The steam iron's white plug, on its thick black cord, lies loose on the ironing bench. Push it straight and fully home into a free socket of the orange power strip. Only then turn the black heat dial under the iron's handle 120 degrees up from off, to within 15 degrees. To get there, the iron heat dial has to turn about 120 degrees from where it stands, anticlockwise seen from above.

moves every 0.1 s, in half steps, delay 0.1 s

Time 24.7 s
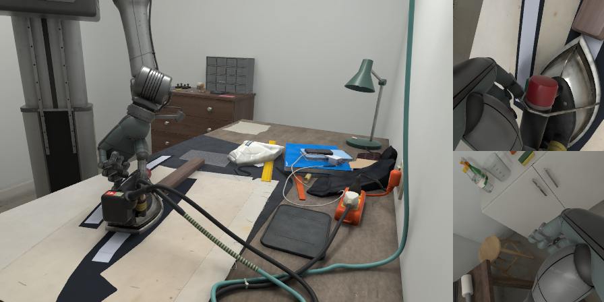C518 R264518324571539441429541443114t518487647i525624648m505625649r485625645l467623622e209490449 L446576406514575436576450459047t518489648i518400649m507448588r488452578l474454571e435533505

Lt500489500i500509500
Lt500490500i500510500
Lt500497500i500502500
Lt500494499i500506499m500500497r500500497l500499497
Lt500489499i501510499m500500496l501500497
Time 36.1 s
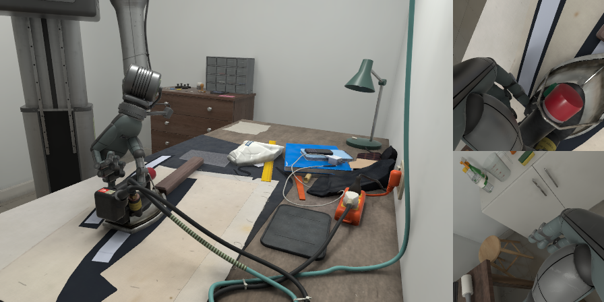C518 R264518324571539441429541443114t518487647i525624648m505625649r485625645l467623622e209490448 L446576407527576440582449472048t518490648i518399649m507448588r488452579l475454571e429534506

L508504519
hold
hold
hold
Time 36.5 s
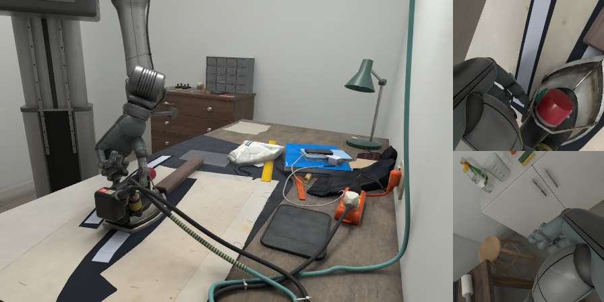C518 R264518324571539441429542443114t518487647i525624648m505625649r485625645l467623622e209490448 L446576409523576440579449467048t518490648i518399649m507448588r488452579l475454571e430534507

hold
Lt500497500i500503500
Lt500493500i500507500
Lt500490500i500510500
Lt500489500i500510500
Lt500497500i500503500m500500499
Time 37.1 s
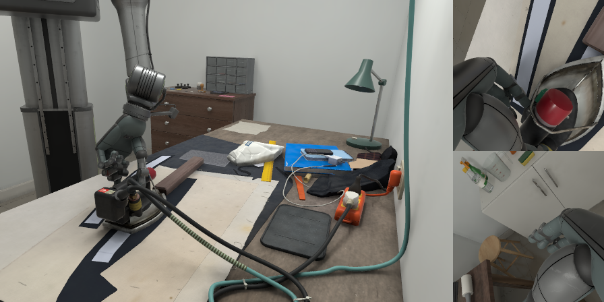C518 R264518324571539441429541443114t518487647i525624648m505625649r485625645l467623622e209490448 L446576409523576440579449467037t518482648i518407649m507448588r488452579l475454571e430534507

Lt501495499i501506499m500500497r500500497l500500498
Lt501492499i501510499m500500496r500500496l501500497
Lm500500496
Lt500489499i501512499m500500496r500500496l501499497
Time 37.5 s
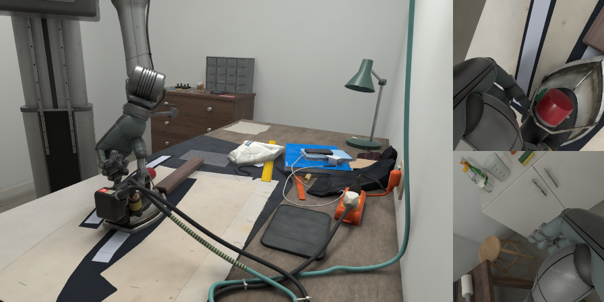C518 R264518324571539441429541443114t518487647i525624648m505625649r485625645l467623622e209490448 L446576409523576440579449467035t518481648i518408649m507448585r489452575l475453568e430534507

Lm500500496l501499497
Lm500500496r500500497
Lm500500496r500499497l500500497
hold
